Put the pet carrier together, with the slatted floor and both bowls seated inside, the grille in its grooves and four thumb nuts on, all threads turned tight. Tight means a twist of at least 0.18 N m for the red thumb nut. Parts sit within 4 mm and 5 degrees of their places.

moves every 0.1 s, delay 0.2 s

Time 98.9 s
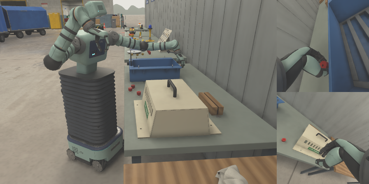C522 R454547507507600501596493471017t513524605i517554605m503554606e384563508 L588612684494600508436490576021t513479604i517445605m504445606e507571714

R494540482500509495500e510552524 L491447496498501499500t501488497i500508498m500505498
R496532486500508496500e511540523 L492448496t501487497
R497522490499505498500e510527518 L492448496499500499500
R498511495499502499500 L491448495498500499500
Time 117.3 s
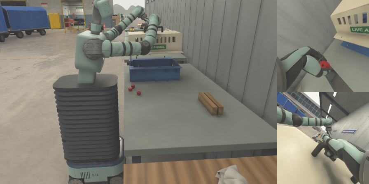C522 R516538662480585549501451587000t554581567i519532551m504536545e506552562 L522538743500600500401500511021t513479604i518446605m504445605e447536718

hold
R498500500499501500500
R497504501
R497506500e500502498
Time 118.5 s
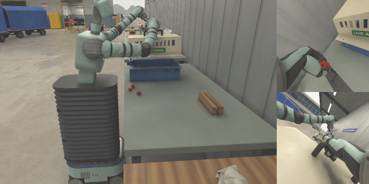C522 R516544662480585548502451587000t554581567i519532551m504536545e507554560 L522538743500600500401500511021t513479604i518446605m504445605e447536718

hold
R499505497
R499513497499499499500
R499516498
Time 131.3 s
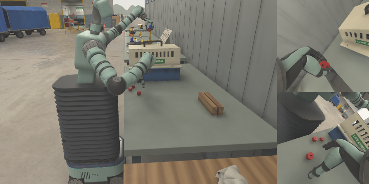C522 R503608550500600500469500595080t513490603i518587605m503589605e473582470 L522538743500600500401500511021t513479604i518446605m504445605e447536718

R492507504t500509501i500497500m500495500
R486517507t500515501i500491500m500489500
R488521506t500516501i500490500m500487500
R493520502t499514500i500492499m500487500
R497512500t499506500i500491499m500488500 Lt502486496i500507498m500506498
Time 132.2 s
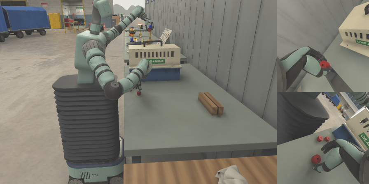C522 R498618553500600500469500595048t512509604i518571605m503570605e469589472 L522538743500600500401500511021t513478604i519445605m503445605e447536718

Rt500501500i500499500m500499500 Lt500491498i499505499
R500499500t500508499i500493500m500496500
Rt499495500i500501500m500500501
Ri500501500 Lm501504498
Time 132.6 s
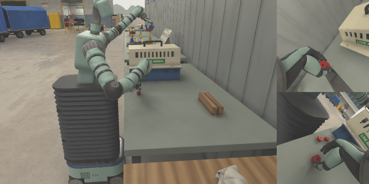C522 R498618553501600500469500595038t513516604i518566605m503567605e469589472 L522538743500600500401500511021t514478604i518445606m503445605e447536718

R499499500m500501500
hold
hold
R499505498
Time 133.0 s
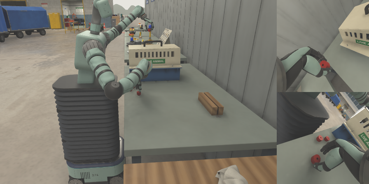C522 R499618553500600500469500595041t512513604i518566605m503566606e469589472 L522538743500600500401500511021t514479604i518445606m503445605e447536718

R498511498
R498512499e494511504
R499511499500500500500e495510505
R499506499 Lt499490497i499506498
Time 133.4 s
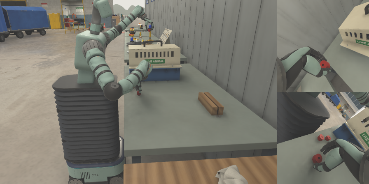C522 R498621553500600500469500595041t512512604i518566605m503566605e468590472 L522538743500600500401500511021t514479604i518445606m504444605e447536718

hold
R499499499
Lt500489497i500506498
Rt500503500i500497500m500497500 Lm500505498
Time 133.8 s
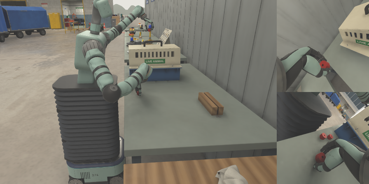C522 R498624553500600500469500595041t512512604i518566605m503566605e466593473 L522538743500600500401500511021t513479604i518445605m504444605e447536718

Rt500505500i500495500m500495500 Lt501488497
Rt500505500i500495500m500495500
Rt500504500i500495500m500495500 Li499507498
Rt500504500i500495500m500495500
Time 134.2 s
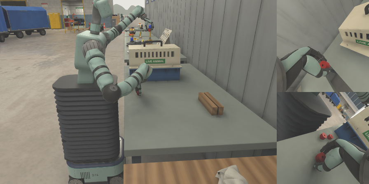C522 R498624553500600500469500595039t512513604i518565605m503565605e466593473 L522538743500600500401500511021t512479604i518445605m503444605e447536718

Ri500495500m500495500 Lt501487497
Rt500503500i500495500m500495500 Lm500506498
Rt500503500i500495500m500495500
Rt500499500i500494500m500497500
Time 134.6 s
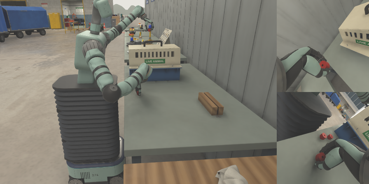C522 R498624553500600500469500595026t512519604i518558605m503558605e466593473 L522538743500600500401500511021t512479604i518445605m503444605e447536718

Rt500502500i500498500m500499500
Rt501508499i500496499m500498499
Rt501514497i500495497m500497498
Rt501511498i500495498m500498499
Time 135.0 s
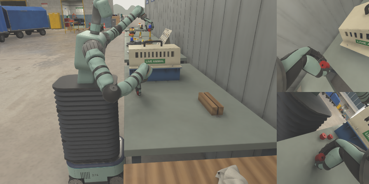C522 R498624553500600500469500595023t512518604i518553606m503555606e466593473 L522538743500600500401500511021t512478604i518445605m503445605e447536718

Rt501511498i499493498m500496499
Rm500495499
hold
hold
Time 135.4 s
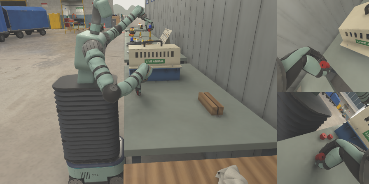C522 R498624553500600500469500595021t513520604i518554605m503555605e466593473 L522538743500600500401500511021t512478604i518445605m503445605e447536718

R500488499 L503499486
R502477499500501500500 L509499471500501501500
R508473500500503500500 L513500460500502501500
R517472501500506500500 L516500453500502501500
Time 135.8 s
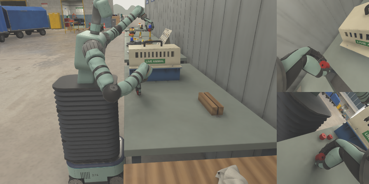C522 R498622553500600500469500595021t513520605i517554605m503554606e467591473 L523538740500600500401500511021t512478604i518445605m503445605e447536718

R527469502501510500500 L517500450500502501500
R535467503501512500500e525485508 L517500449500502500500
R539465504500513500500e527484510 L517500449500503500500
R539464504500514500500t500512497e527481510 L517501449500503501500
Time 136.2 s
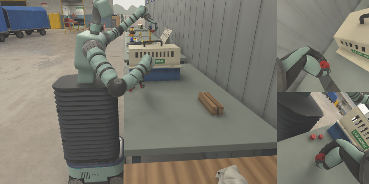C522 R506610554500600500478500598021t513520605i517553605m503554606e475584473 L530539721498600501401498513021t512478604i518445605m503445605e451537717

R538464503500514500500t501514496i500492497m501495498e525479511 L516500449500502501500
R539464503500514499500t501515496i500491497 L516500449500502501500
R538464503501514499500 L516500450500503501500
R538465503501514499500 L517501450500503501500
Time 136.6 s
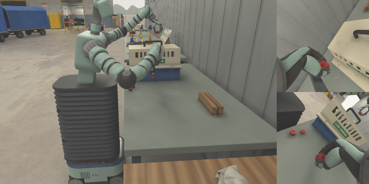C522 R522596556499600500496500600021t512520605i517554605m503554606e487575478 L538540702496600502401496516021t512478604i518445605m503445605e460539713

R539465504500513499500m500494498 L517500449500502500500
R539465504500513499500 L517500450500502500500
R538465504500514499500 L516500451500503501500e531502471
R538465503500514499500 L516500451
